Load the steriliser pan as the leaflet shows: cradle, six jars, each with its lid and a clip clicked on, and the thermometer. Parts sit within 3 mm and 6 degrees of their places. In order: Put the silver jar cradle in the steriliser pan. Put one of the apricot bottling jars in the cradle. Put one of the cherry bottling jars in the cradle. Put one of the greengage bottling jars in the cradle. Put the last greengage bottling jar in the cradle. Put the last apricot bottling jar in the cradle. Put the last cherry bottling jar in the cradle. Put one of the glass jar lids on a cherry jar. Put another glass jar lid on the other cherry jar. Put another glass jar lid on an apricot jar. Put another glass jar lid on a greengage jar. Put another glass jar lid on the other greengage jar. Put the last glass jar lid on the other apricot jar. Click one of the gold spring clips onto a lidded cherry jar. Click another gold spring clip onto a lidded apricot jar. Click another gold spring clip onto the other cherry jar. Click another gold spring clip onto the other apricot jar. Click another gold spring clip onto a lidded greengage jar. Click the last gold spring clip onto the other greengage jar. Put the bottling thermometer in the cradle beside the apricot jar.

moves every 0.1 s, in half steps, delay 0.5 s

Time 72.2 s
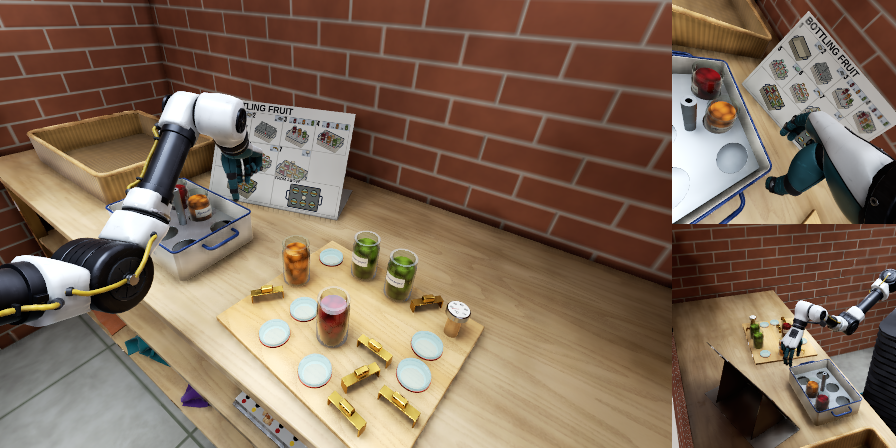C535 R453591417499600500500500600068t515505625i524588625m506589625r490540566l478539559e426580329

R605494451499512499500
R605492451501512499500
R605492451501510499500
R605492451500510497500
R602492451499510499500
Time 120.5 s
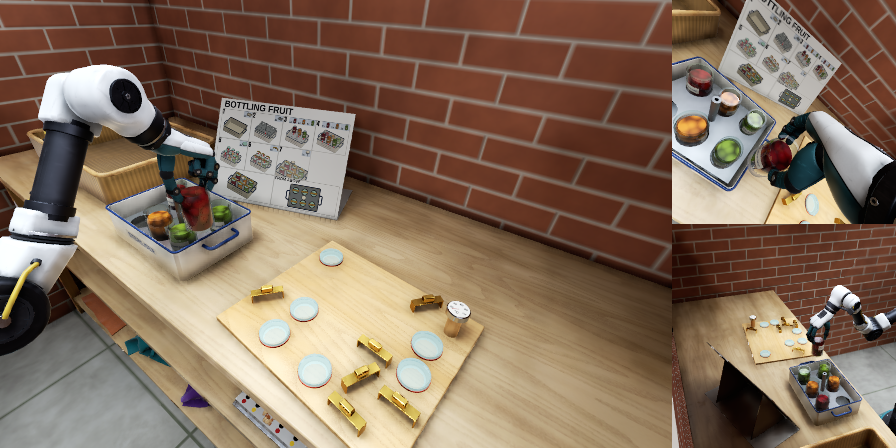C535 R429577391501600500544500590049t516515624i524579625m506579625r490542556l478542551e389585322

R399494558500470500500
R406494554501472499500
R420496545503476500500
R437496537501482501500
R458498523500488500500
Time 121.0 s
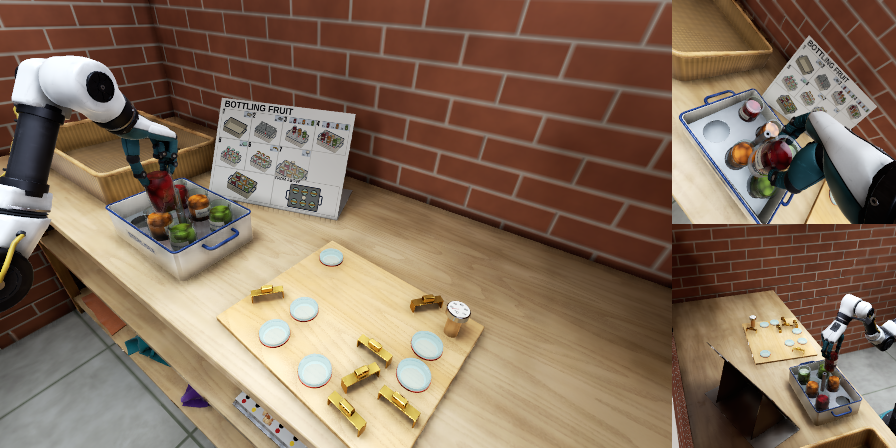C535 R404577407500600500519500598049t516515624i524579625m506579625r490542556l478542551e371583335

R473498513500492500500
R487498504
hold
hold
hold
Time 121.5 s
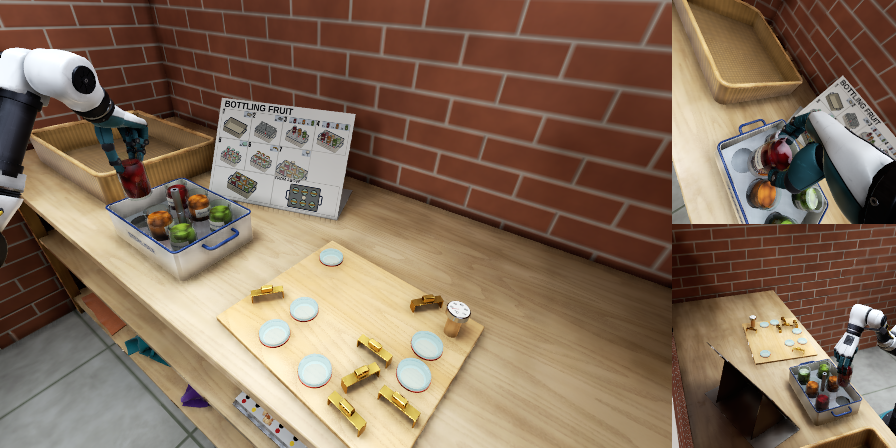C535 R385578419500600500499500600048t516515624i524579625m506579625r490542556l478542551e359579342

hold
hold
hold
R499494499
hold
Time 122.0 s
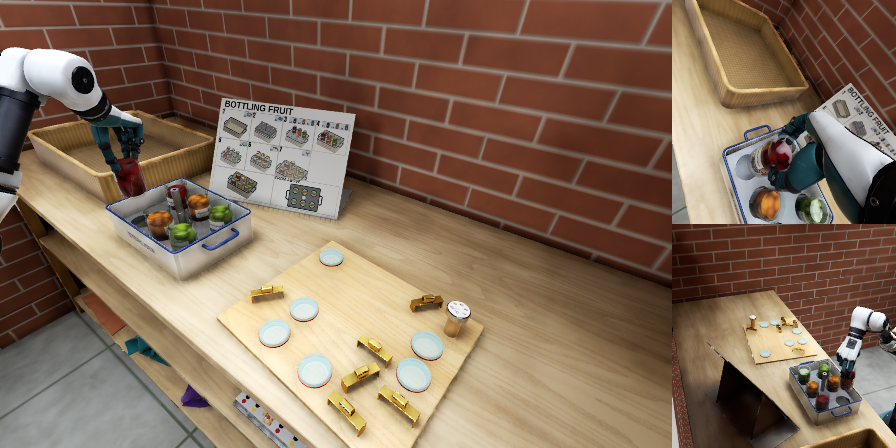C535 R383578420500600500496500600048t516515624i524579625m506579625r490542556l478542551e358579342

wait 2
R497504497
R497516497
R497538497
R496556499
R496572499
R496578499
R497568497
R497556497
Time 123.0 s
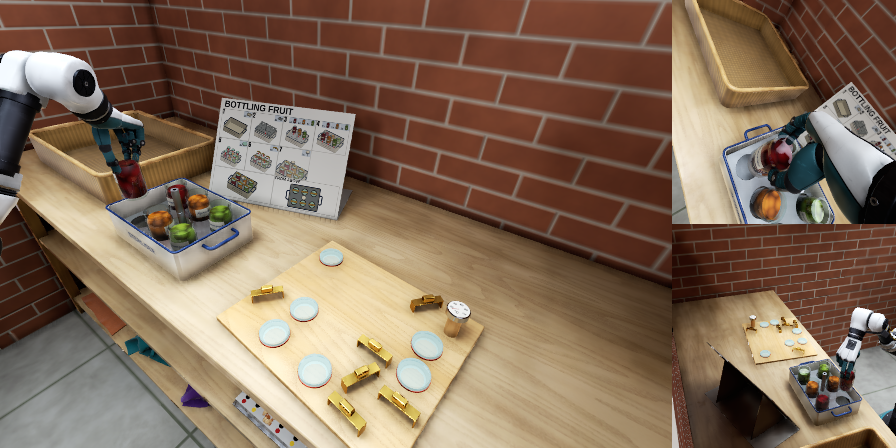C535 R383581420500600500496500600048t516515624i524579625m506579625r490542556l478542551e358581341

R497538497500500500500
R497526497
R499516499
R499510499
hold
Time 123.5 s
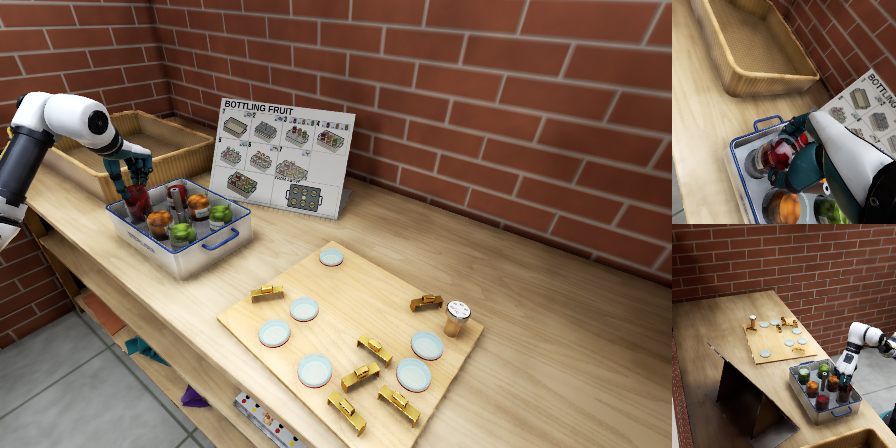C535 R383599420500600500496500600048t516515624i524579625m506579625r490542556l478542551e356590335

hold
R497494500
hold
hold
R497496497t501512499i499494500m500494499
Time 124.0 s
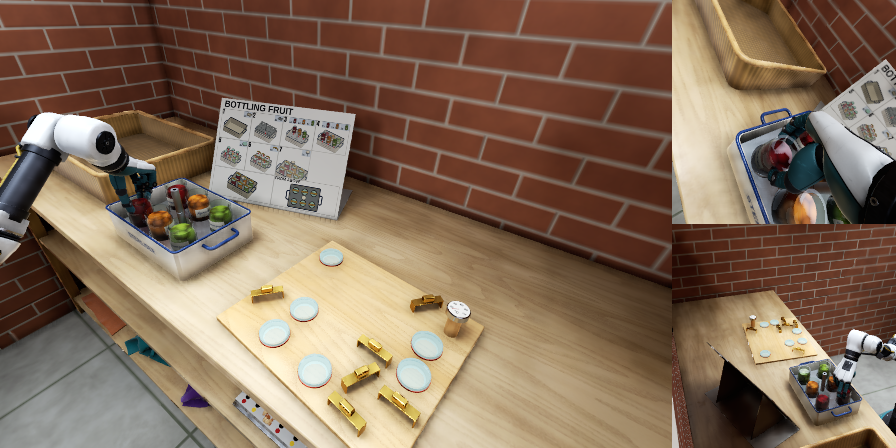C535 R383606420500600499496501600048t516515624i524579625m506579625r490542556l478542551e356592333

Rt499500500i500499500m500499500
Rt500498500i500502500m500502500
Rt500496500i500504500m500504500
Ri500504500m500504500
Ri500502500m500502500
Rr500498503l500499501
Rr500498506l501498505
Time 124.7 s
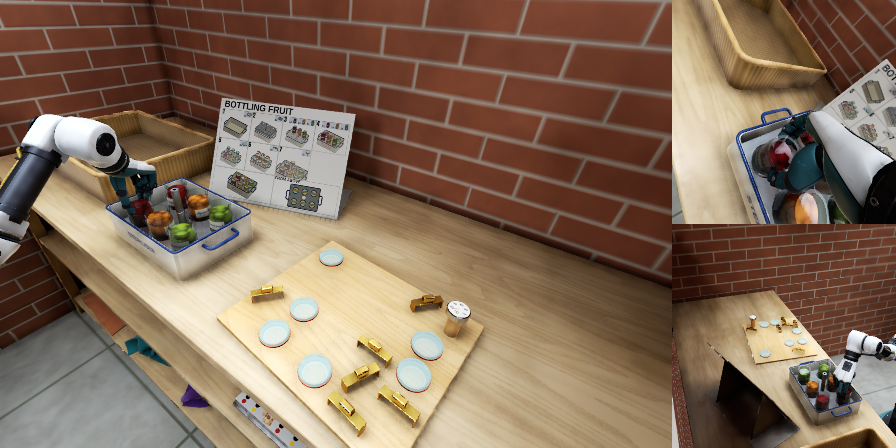C535 R383606420500600500496500600052t515513625i524580626m506580626r490542556l478542551e355592333

Rr500500505l500498504
Rr500500503l501498506
Rr500500502
Rr500500502l501500504
Rr500500502l501500502
R499494499t500499500i499501500m500501500r500500502
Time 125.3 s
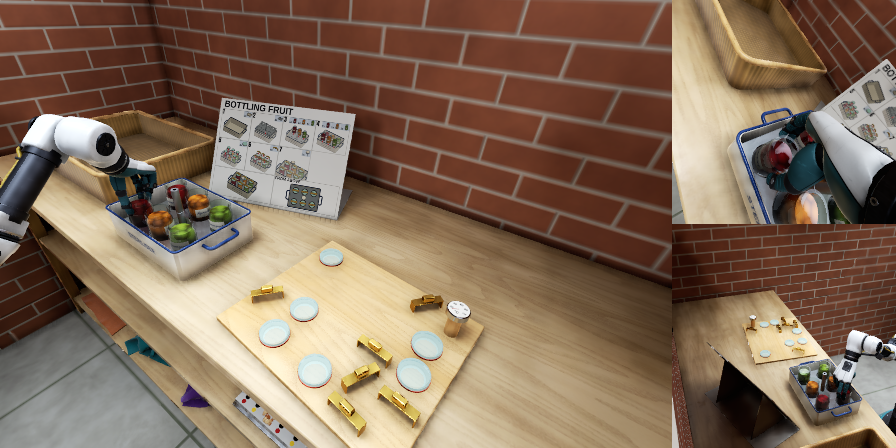C535 R383606420500600499496500600058t515510625i524583626m506583626r490540560l478540553e355592333

R499484499r500500502l500500501
R499470499t500495500i500505500m500505500
R504450493i500505500r500500501
R515438484
R538438467500498500500
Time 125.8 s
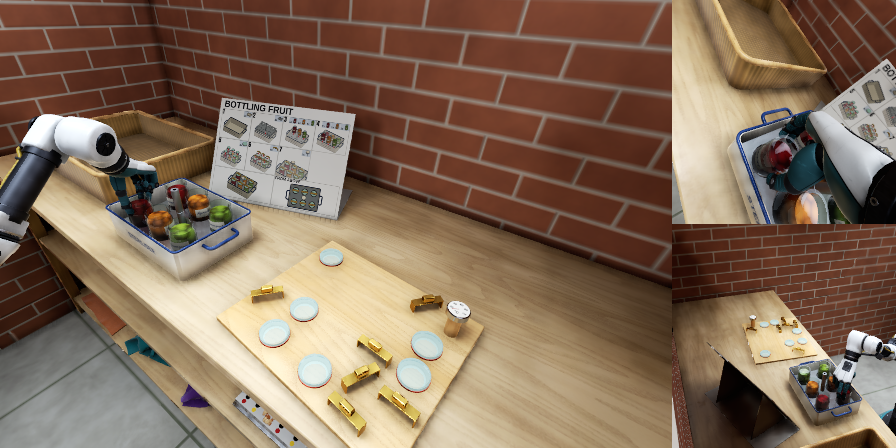C535 R383606420500600499496501600058t515510625i524583626m506583626r490541564l479539559e356592333

R560446449
R577456435
R585464429500498500500
R586478428
R588492426500496500500
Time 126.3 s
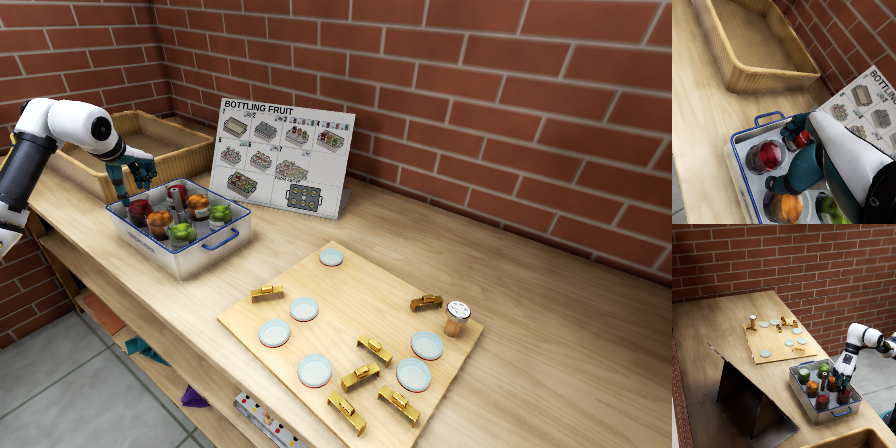C535 R386595418500600500496500600068t515506625i524588626m507588625r490541565l478539560e359589335

R589504425
R590508423
R590510423500498500500
R590512423
R590512423500498500500
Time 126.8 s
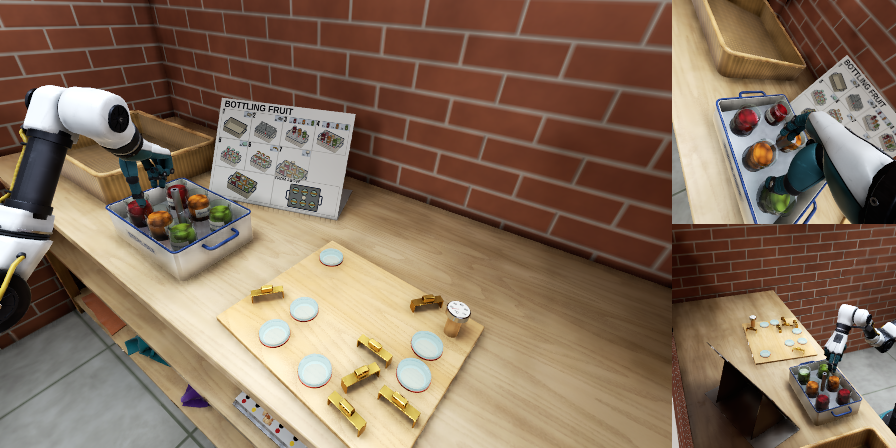C535 R407589401500600500494500600068t515505625i524588626m507588625r490541565l478539560e382590323

R592512425500498500500
R592510425500496500500
R592512425
R590512423500498500500
R590512423500498500500
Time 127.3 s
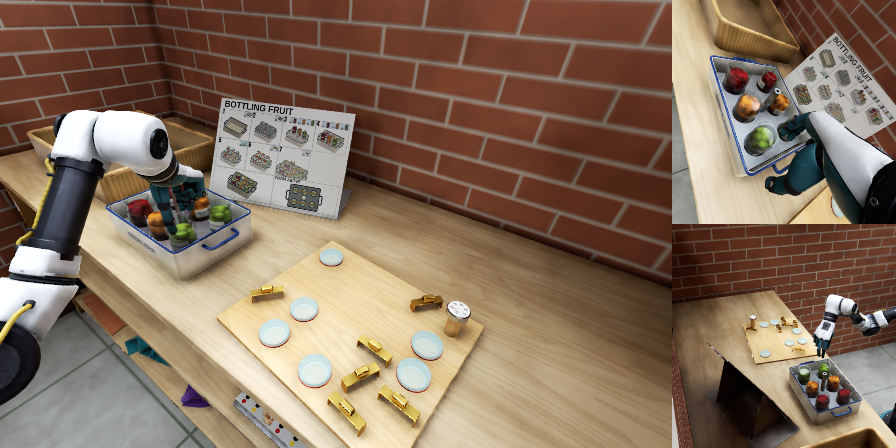C535 R430592382500600500492500600068t515505625i524588626m507588625r490541565l478539560e405587298

R590512423
R590514423500498500500
R585524429
R578536433500498500500
R565542444
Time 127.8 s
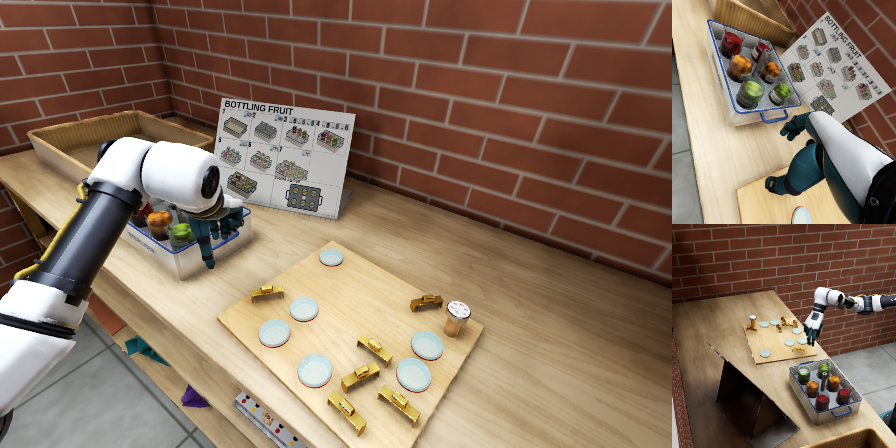C535 R453596363500600500490500599068t515505625i524588626m507588625r490541565l478539560e419572274

R551542455501498499500
R529536473
R514530483
R503516491
R499506496
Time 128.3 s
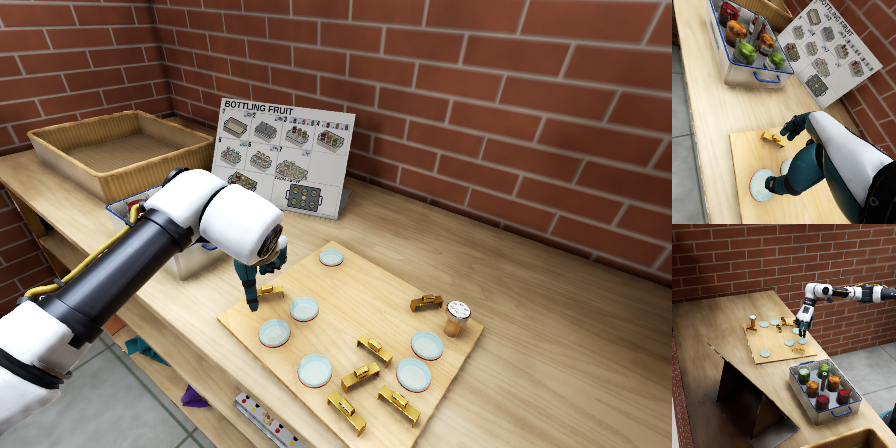C535 R474604346500600500488500599068t515505625i524588626m507588625r490541566l478539560e422564268

hold
R496498499
hold
hold
hold
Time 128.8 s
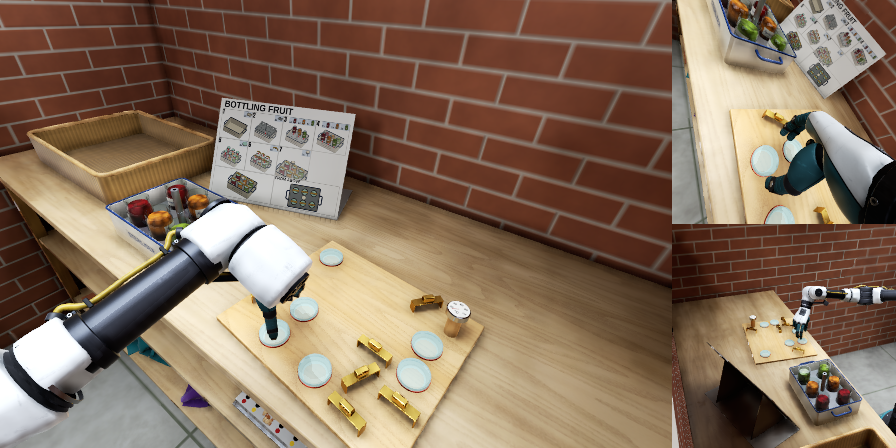C535 R479610343500600500487500599068t515505625i524588626m507588625r490541565l478539560e422566269

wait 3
R494494497
hold
hold
R497496497
hold
R496500496t500502500m500499500
R496508496t500507500i500497500m500496500r500500499l500500499
R494522494t500502500i500499500m500499500r500500501l501500500
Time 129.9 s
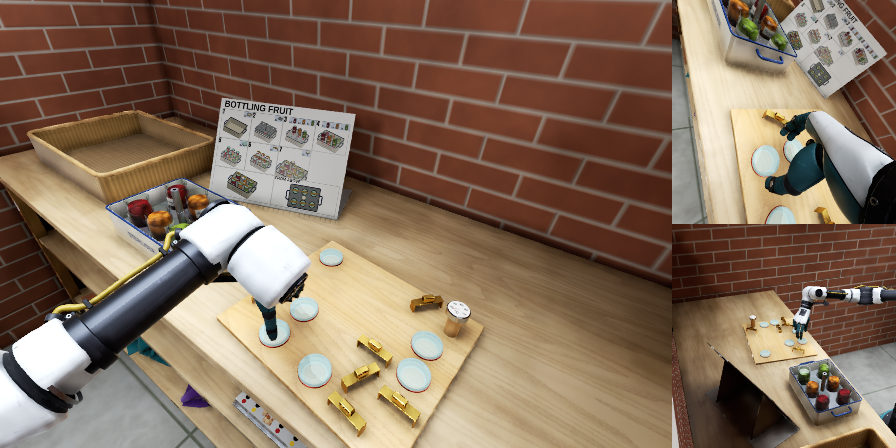C535 R479611343500600500488500599068t515505625i524588626m507588625r490541565l478539560e422566269

R494534497t500507500i500496500m500496500r500500499l501500499
R494540497t500499500i500499500m500500499r500500501l501500500
R494534497i500499500m500500499
R496524496m500501500
R497516497
R497508497
hold
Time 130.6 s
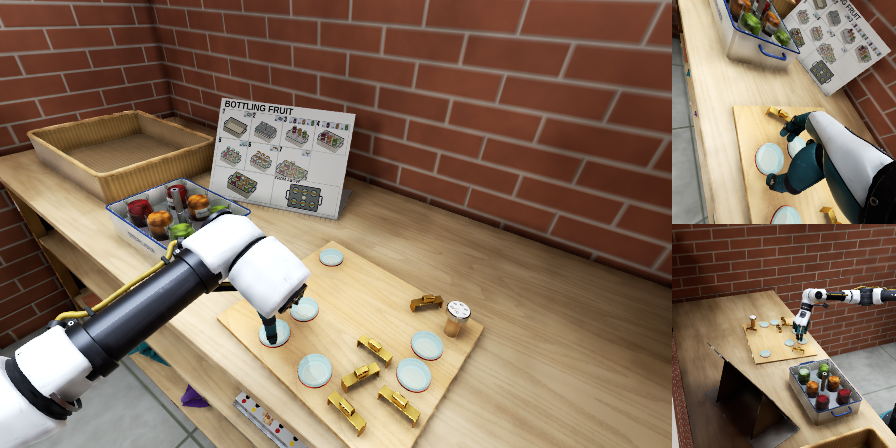C535 R478616342500600500487500599059t515511625i524586626m506585626r490541565l479539559e421568269

hold
hold
Rt500504500i500496500m500495500
hold
Rt500504500i500496500m500495500
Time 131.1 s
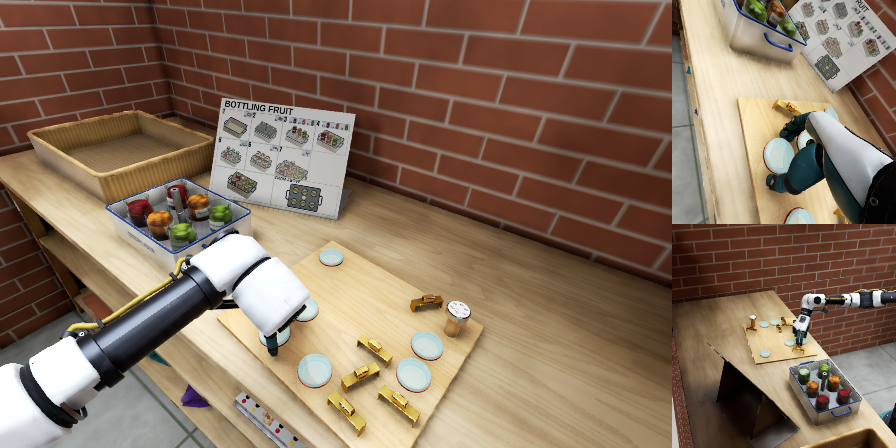C535 R478622342500600500488500599061t515509625i524585626m506585625r490541566l479539559e420570270

Rt500504500i500495500m500495500
Ri500495500m500495500
Rt500499500i500495500m499500500
Rt500504500i500499500m500499500
Rt500510499i500498500m500496499r500500498l500500498
Rt501517498i499495499m500493498r500500497
Rt501515498l501500497
Rt501516498i499492499m500491498r500500497
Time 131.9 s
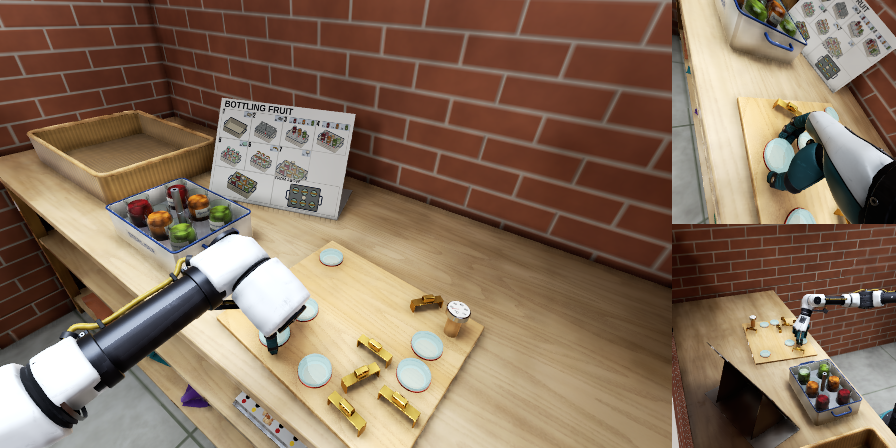C535 R478622342500600500488500599052t515511625i524578626m506579626r490541566l479539559e420570270

Rr500500497l501500497
hold
Rr500500497l500500498
Rl500500498
R496494499
R494484500r500501498l500501498
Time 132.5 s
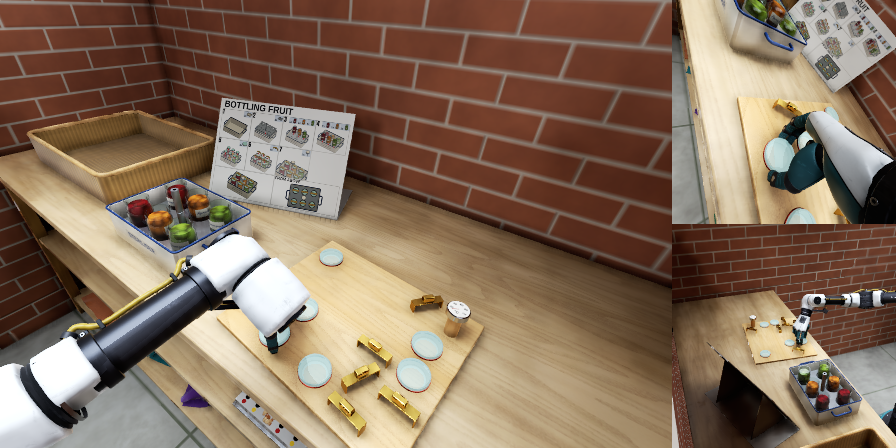C535 R478622342500600500488500599049t516514625i523579625m506578625r490540562l479539556e420570270

R489472506
R476454522
R461442540500502500500r500501498l500501499
R445432560500504500500
R435428573500504500500
R431430578500504500500r499502499l500501499
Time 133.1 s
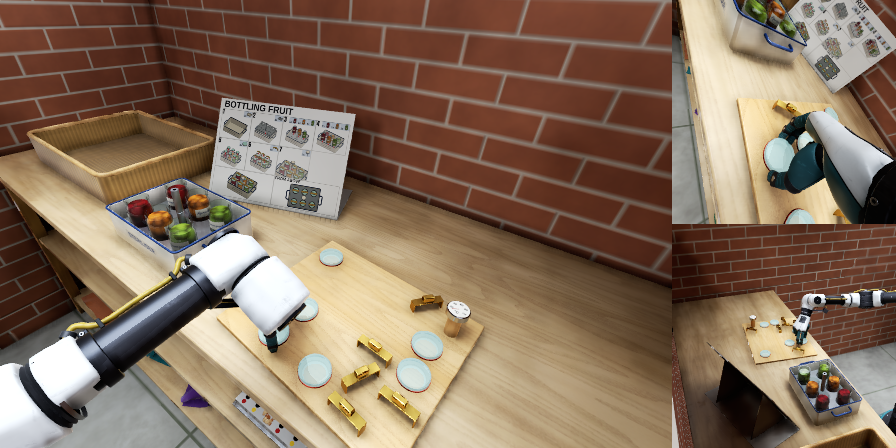C535 R478620343500600500488500599049t516514625i523579625m506578625r490541558l479540552e420570270

R434430578500504500500
R438440573500504500500
R439452569500504500500
R434466575500504500500
R425470583500504500500
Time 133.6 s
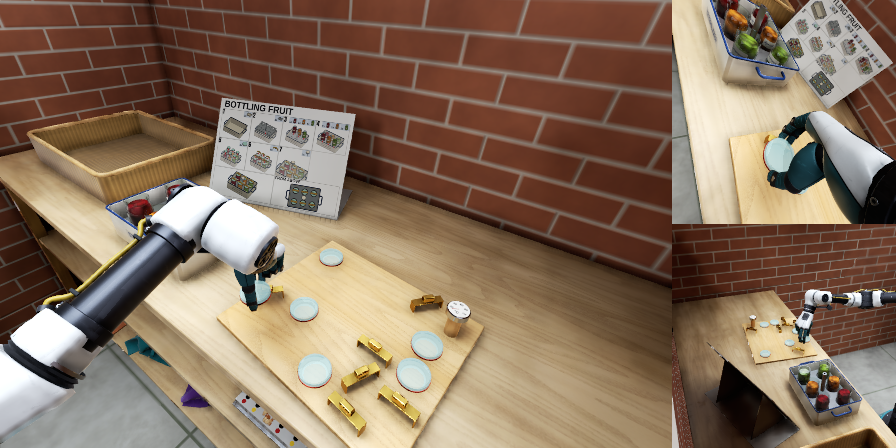C535 R465605357500600500490500599049t516514625i523579625m506578625r490542556l478541551e419571274

R420474592500504500500
R421474593500504500500
R420476592500504500500
R421476591501504499500
R420474592501504499500
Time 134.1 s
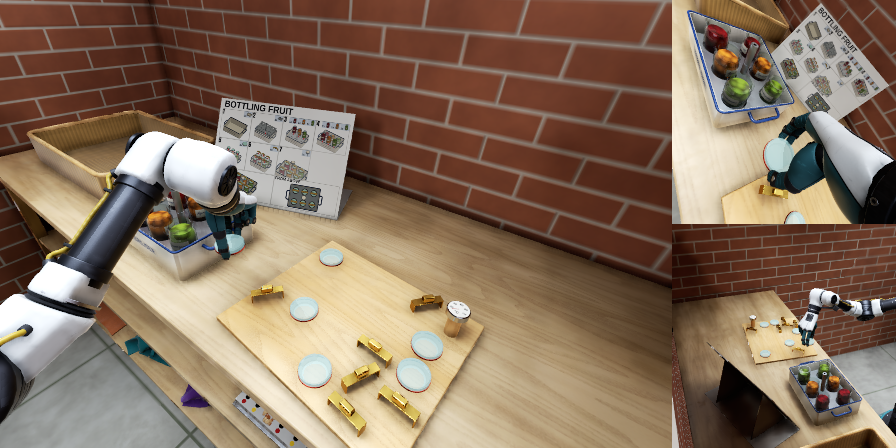C535 R452596374500600500493500600049t516514625i523579625m506578625r490543556l478542550e414578289

R420474592501506499500
R418476593500506500500
R420482592
R420486592500504500500
R420492592501506499500
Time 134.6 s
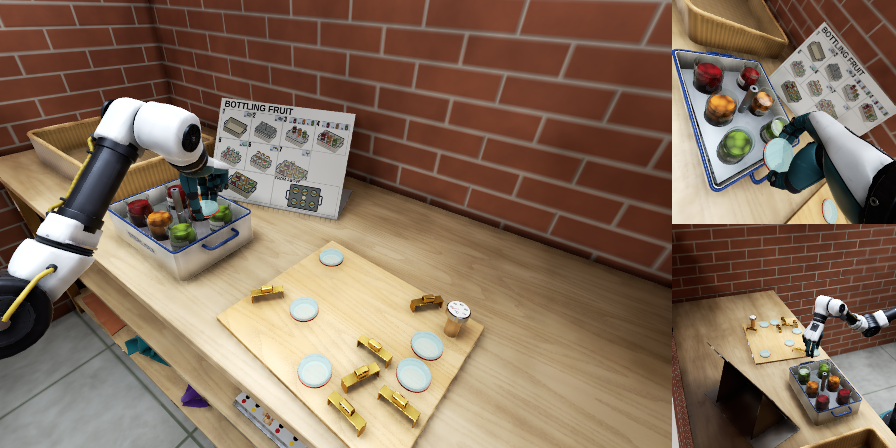C535 R431590400500600500497500600049t516514625i523579625m506578625r490543556l478542550e395581320

R422500589
R428508583501504499500
R441514570501504499500
R453516555501504499500
R467512535
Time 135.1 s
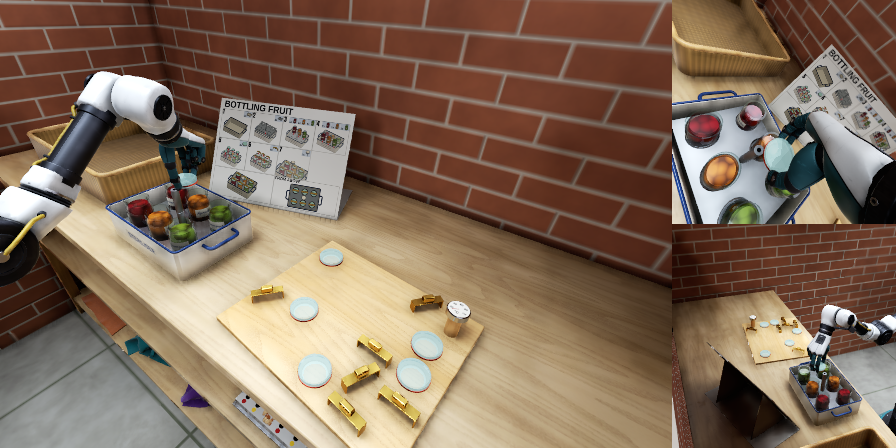C535 R412587424499600499502501600049t516514625i523579625m506578625r490543556l478542550e376572339

R481506520
R490500507
R496498501
hold
hold
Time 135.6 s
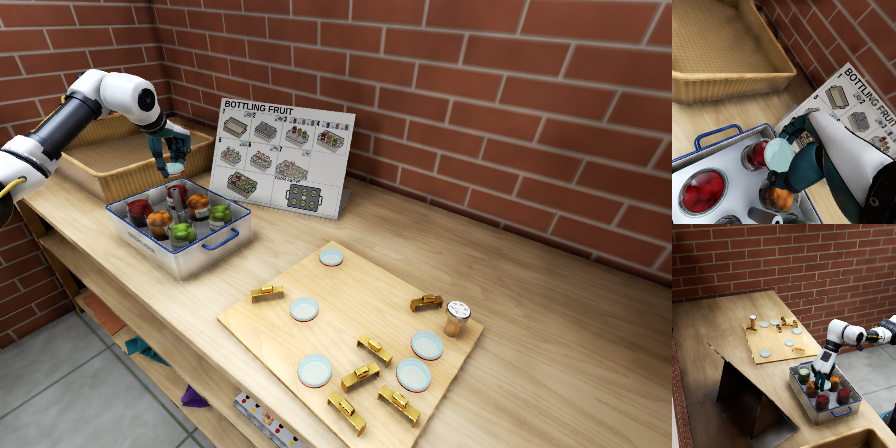C535 R398590440500600499504501600049t516514625i523579625m506578625r490543556l478542550e365562347

hold
hold
hold
R499496496
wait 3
R499504499
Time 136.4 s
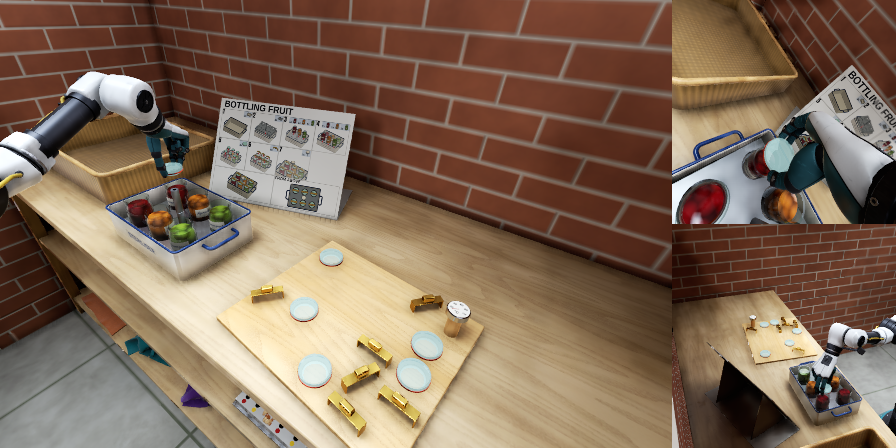C535 R398591442500600500505500600049t516514625i523579625m506578625r490543556l478542550e365561348

R499514499
R499524499
R497530497
R497528497
R497522497
R496512499
R497510497
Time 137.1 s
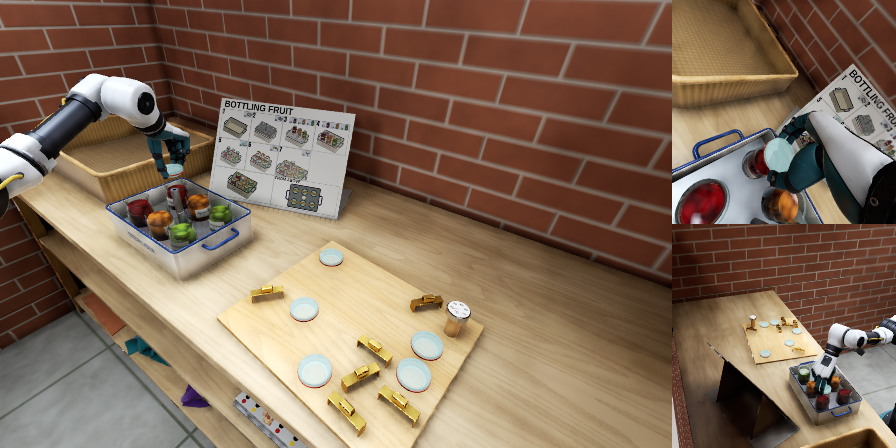C535 R398593442500600500505500600049t516514625i523579625m506578625r490543556l478542550e365561348

hold
hold
hold
Rt500508499i500496499m500496499
Rt500499500i500499500m500499500
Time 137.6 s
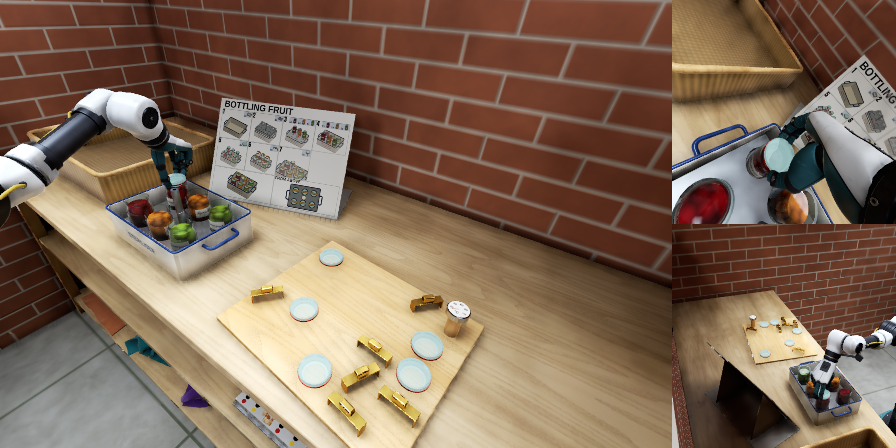C535 R398600442500600500505500600049t516514625i523579625m506578625r490543556l478542550e365564347

R497498497t500498500i500502500m500502500
Rt500497500i500504500m500504500
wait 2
Rr500499502l500499501
Rr500498506l501498505
Rr500498504l500498504
Rr500499507l501499506
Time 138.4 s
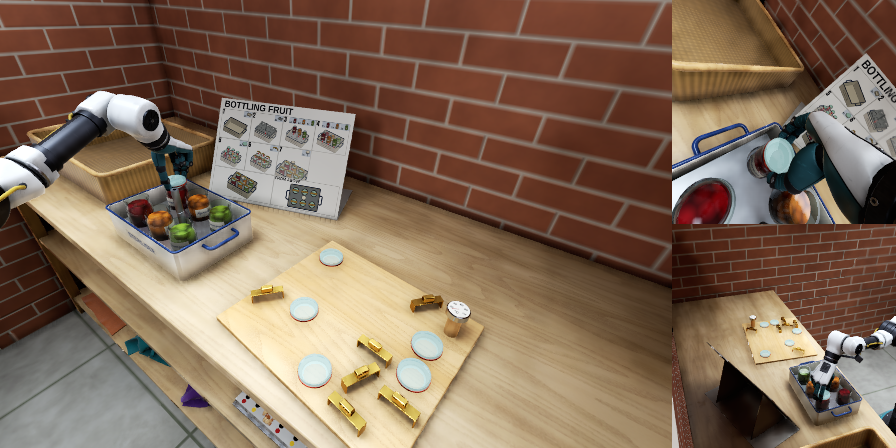C535 R398600442500600500505500600055t515511625i524581625m506581625r490543556l478542550e365564347

Rr500499505
R497494497t500499500i500501500m500502500r500499505l501499504
R497486497r500500502l500500502
R499472496t500495500i500505500m500506500r500500501
R508454489i500505500l500500501
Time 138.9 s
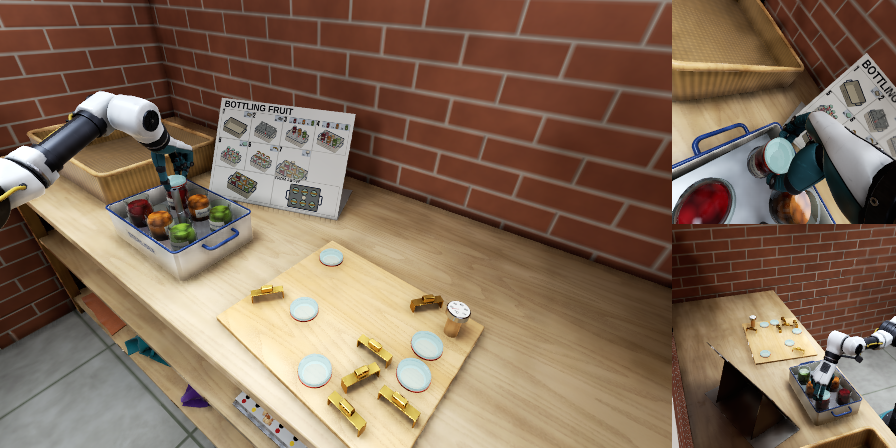C535 R398600442500600500505500600057t515510624i524583625m506582625r490541561l478540555e365564347

R521442478500502500500
R544446460
R564460442500504500500
R579480429
R583490425500504500500
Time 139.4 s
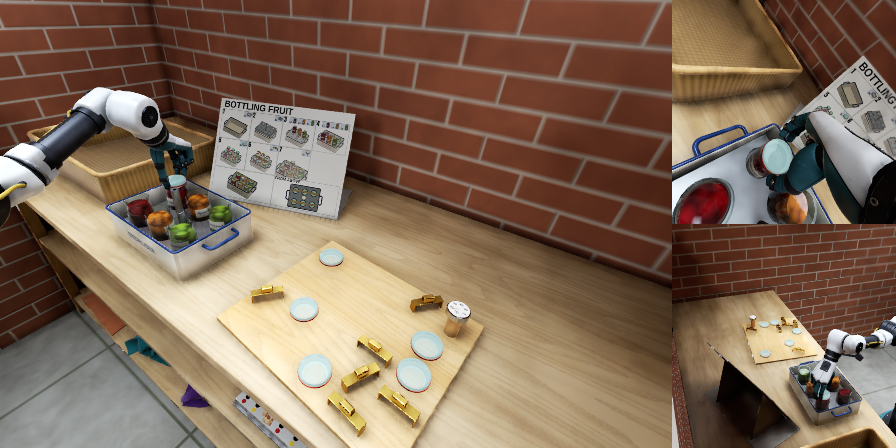C535 R398596441500600500505500600065t515507625i524587625m506587625r490540566l478539559e365563347

R585500421
R585504418500504500500
R582506418499504501500
R580506416499504501500
R580506416500504500500
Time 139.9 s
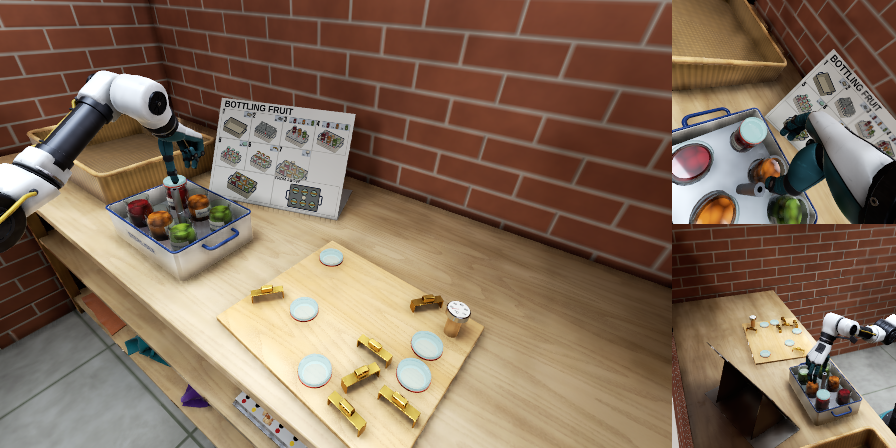C535 R412588430500600500507500600068t515505625i524588625m506588625r490540566l478539560e373567343

R582506415500504500500
R579506415500504500500
R575506414500504500500
R573506412500504500500
R573506410
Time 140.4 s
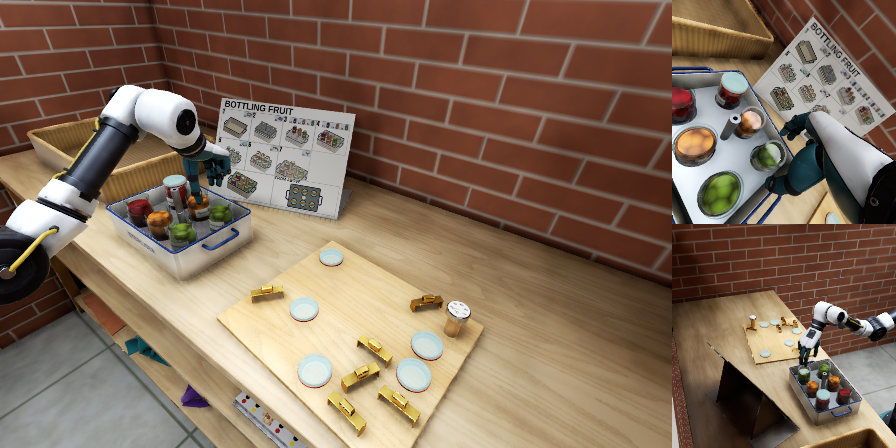C535 R435591408500600500511500599068t515505625i524588625m506588625r490540566l478539560e391577326

R575506408500504500500
R573506410500504500500
R570506410500504500500
R569506405500504500500
R567506404500504500500
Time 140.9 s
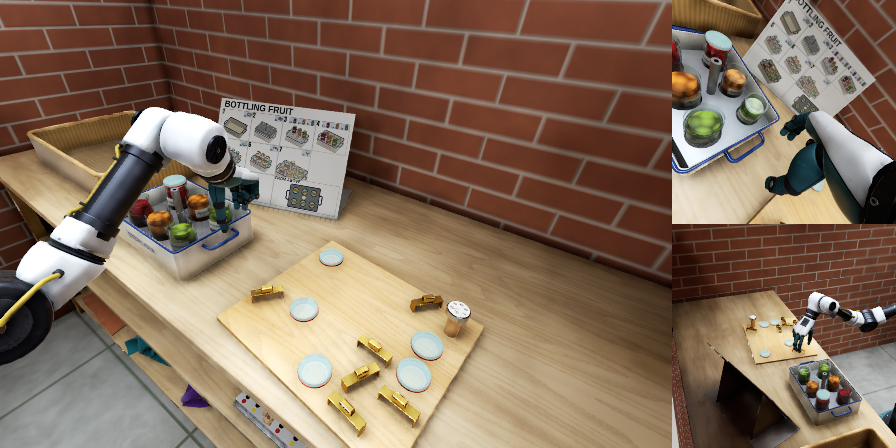C535 R455593386500600500514500599068t515505625i524588625m506588625r490540566l478539560e407578307

R565504404500504500500
R565506404500504500500
R563506403500504500500
R562508404500504500500
R555510408500504500500
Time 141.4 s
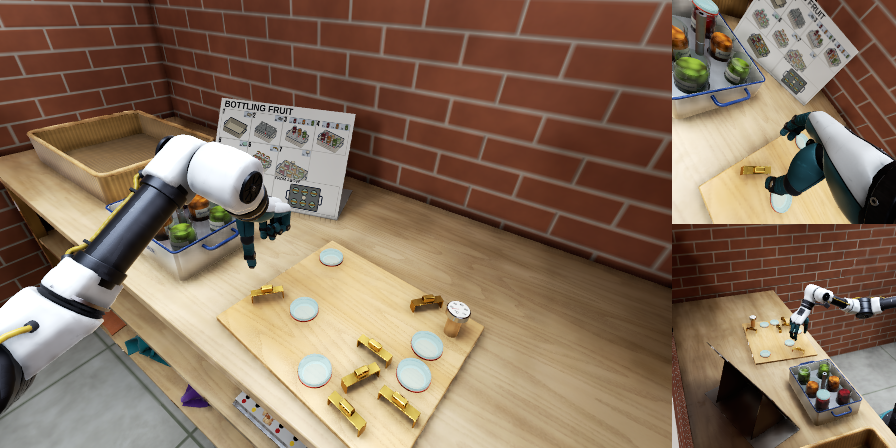C535 R473596364500600500517500599068t515505625i524588625m506588625r490540566l478539560e418572285

R549520414
R544532420499504499500
R534540433
R526540447
R513534466
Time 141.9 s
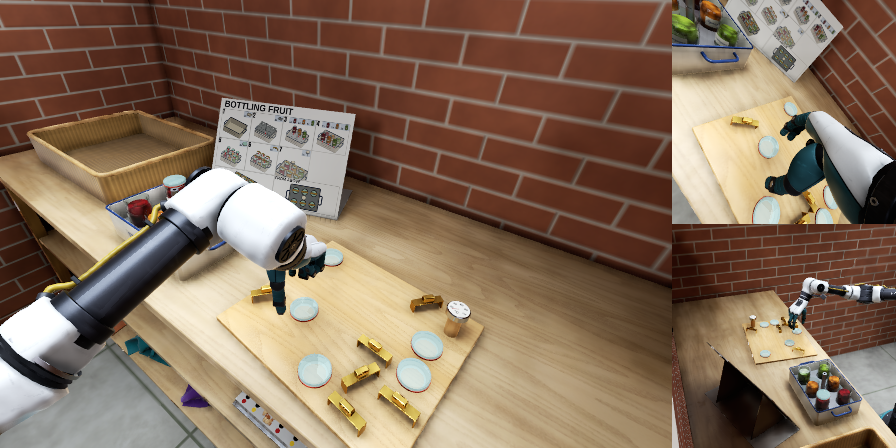C535 R489598341500600500520500598068t515505625i524588625m506588625r490540566l478539560e423561267

R505528480
R500516492
R496506496
hold
hold
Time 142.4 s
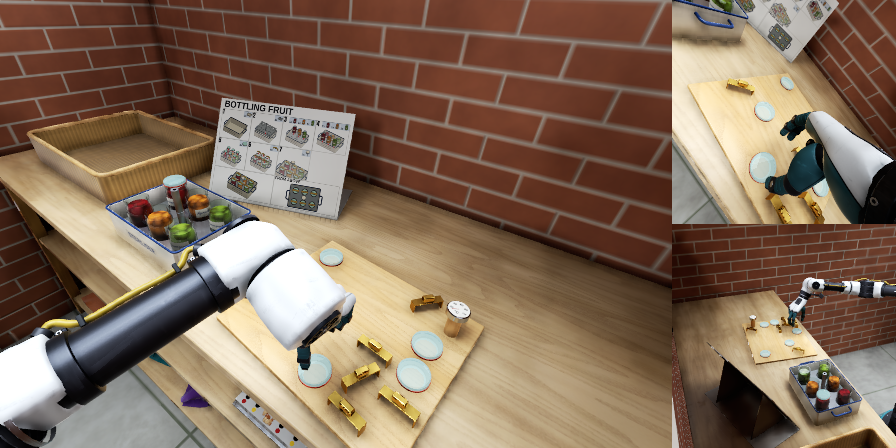C535 R498608326500600500522500598068t515505625i524588625m506588625r490540566l478539560e424559264

hold
hold
hold
R491496497
R490496499
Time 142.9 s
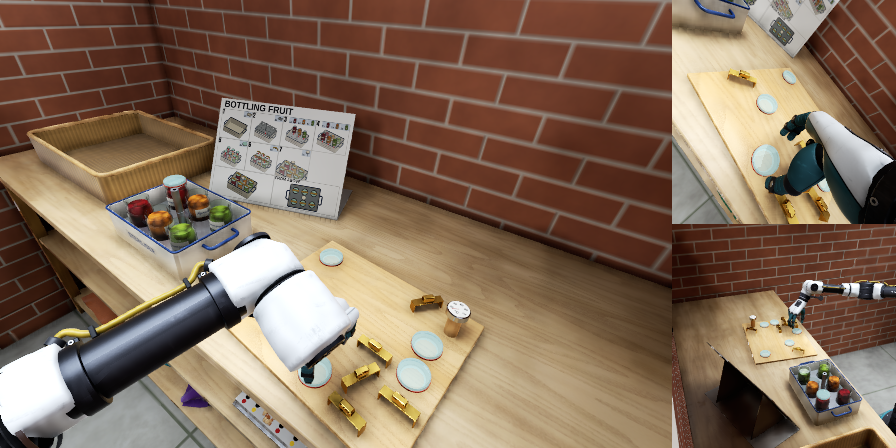C535 R498611325500600499522501598068t515505625i524588625m506588625r490540566l478539560e423560265

hold
R494494497
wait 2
R494504497t500503500i500498500m500499500
R493514496t500508500i500496500m500496500r500500499l501500499
R493530496t500503500i500498500m500499500r501500500l501500500
R494538494t500508500i500496500m500495500r500500499l501500499
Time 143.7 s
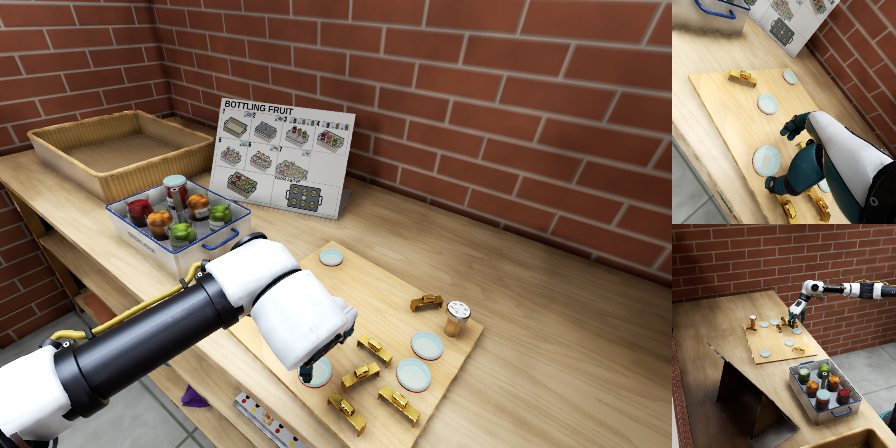C535 R498611325500600500522500598068t515505625i524588625m506588625r490540566l478539560e423559264

R494538497t499498500i500500501m500499500r500500501l500500501
R496528499i500501500
R494518500i500501500
R494510497t500498500
R494504497
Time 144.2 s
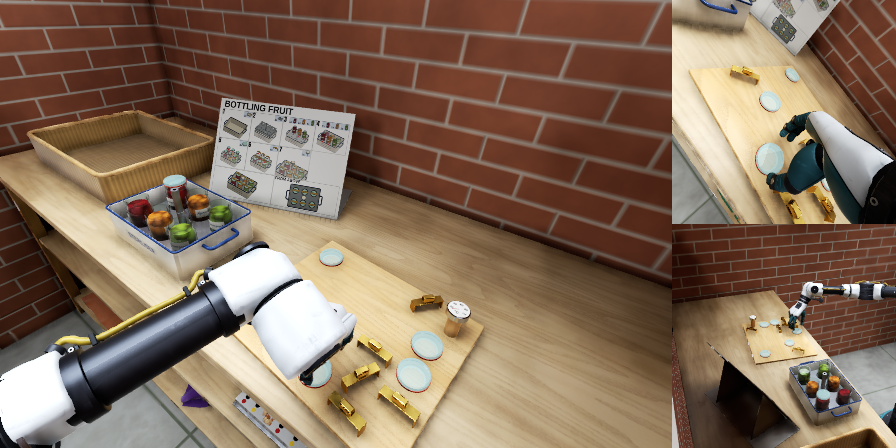C535 R497616325500600499522501598060t516511625i524585625m506586625r490540566l479539559e423562265

hold
hold
Rt500504500i500495500m500495500
hold
Rt500504500i500495500m500495500
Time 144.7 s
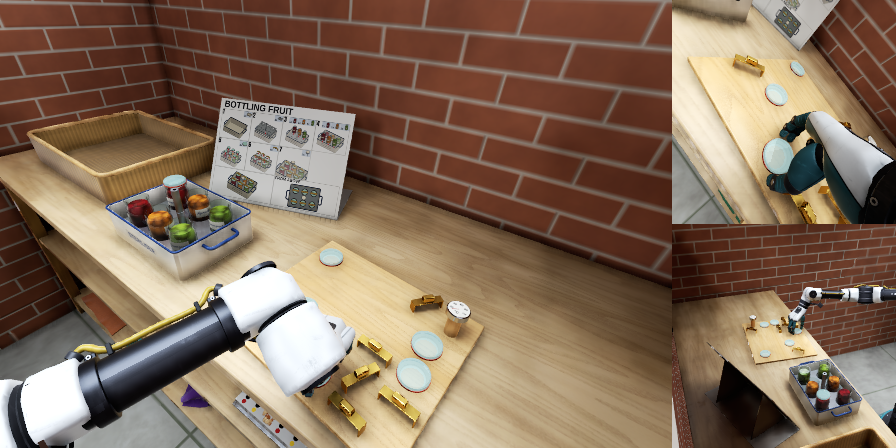C535 R498622325500600499522501598061t515509625i524585625m506585625r490540566l479539560e422565268

Rt500504500i500495500m500495500
Rt500504500i500495500m500495500
Rt500499500i500499500m501500500
Rt500505500i500498500m500499500r500500499l500500499
Rt501512499i499496500m500496499r500500497l501500497
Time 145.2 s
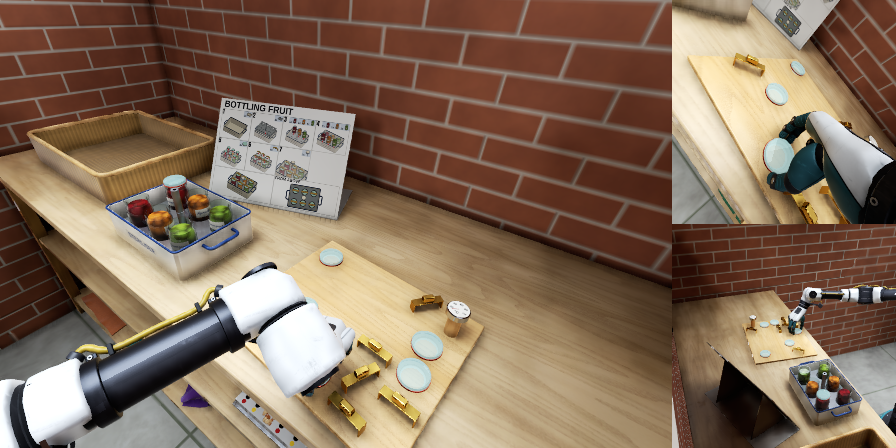C535 R498622325500600499522501598054t515512625i524581625m506580625r490540566l479539560e422565268

Rt501516498i499494499m499494498
Ri499493499r500500497
Rt501515498i499491499m500492499r500500497l501500497
hold
Rm500492499r500500497
Rr500500497l500500498
R493490499
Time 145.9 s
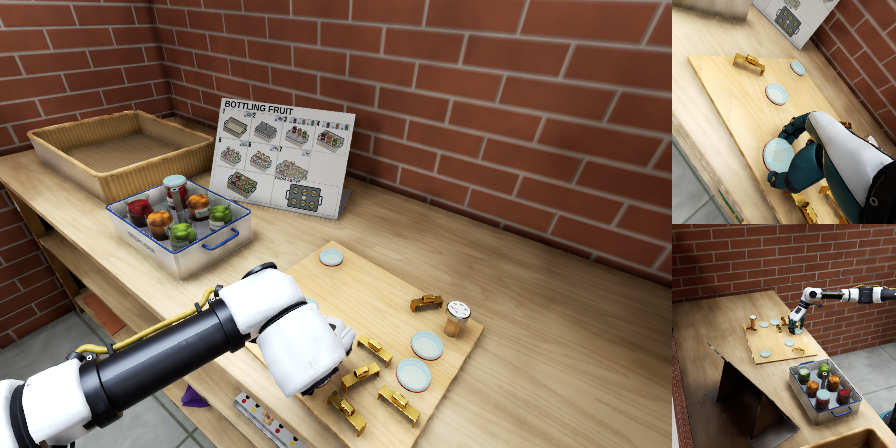C535 R498622325500600499522501598050t515514625i524579626m506578625r490540564l479539557e422565268

R492478500r500501497l500500498
R483462514
R470448535
R456438557t500515498r499501499l500501499
R446430573
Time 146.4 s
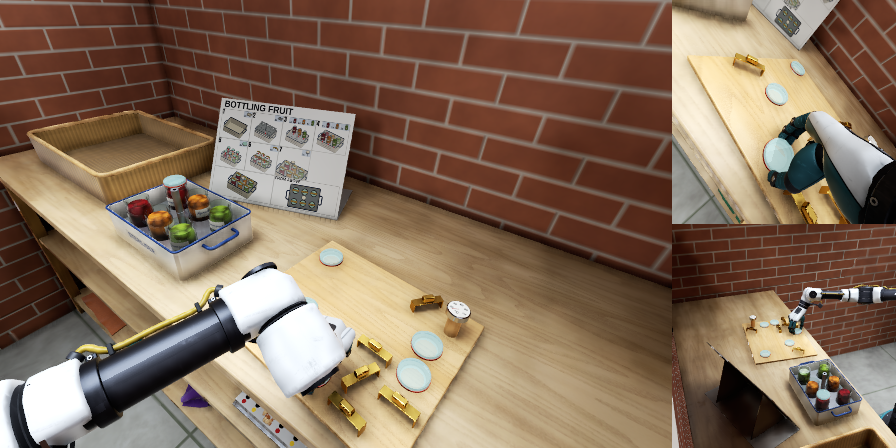C535 R498622325500600499522500598049t515514625i523579626m506578626r490540560l479539554e422565268

R441428582503500500500
R439430586m500492498r500501499l500501499
R441436582
R441444579
R435456576
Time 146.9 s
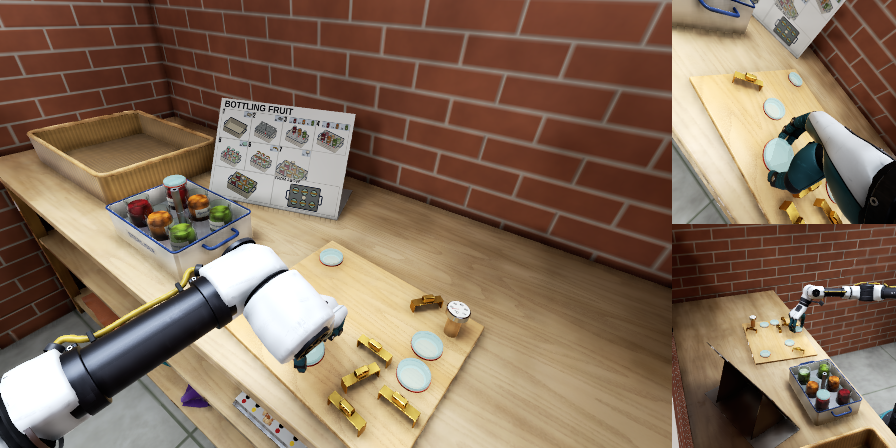C535 R492612333500600499522501598049t515514625i523578626m506578626r490541557l479540552e423562264

R428470581
R418478585
R415482588
R411482587
R408482584
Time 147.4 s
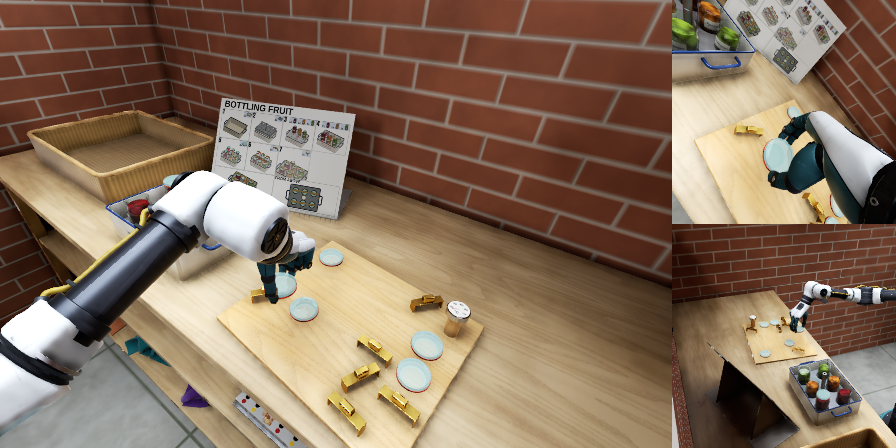C535 R480598352500600500522500598049t515514625i523578626m506578625r490542556l478541551e421567271

R405480578
R404480577
R402480573
R401482571
R398482568
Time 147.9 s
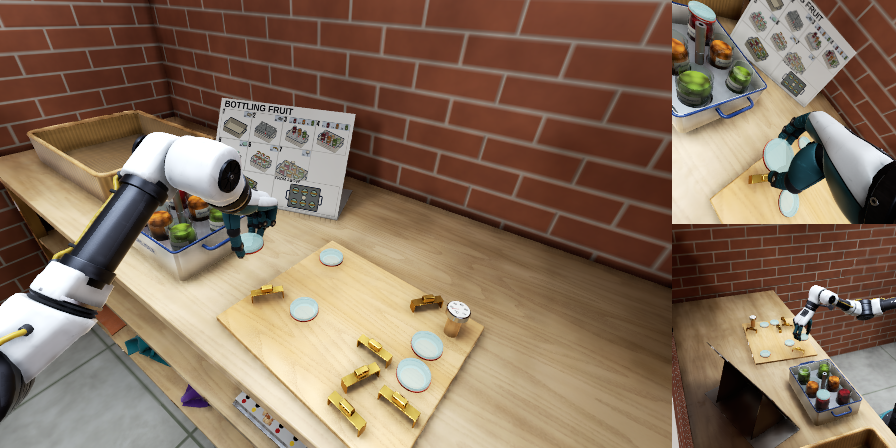C535 R459593375500600500522500598049t515514625i523578626m506578625r490542556l478541551e411580295

R395480566
R394482561
R391484559
R388488556
R386492552
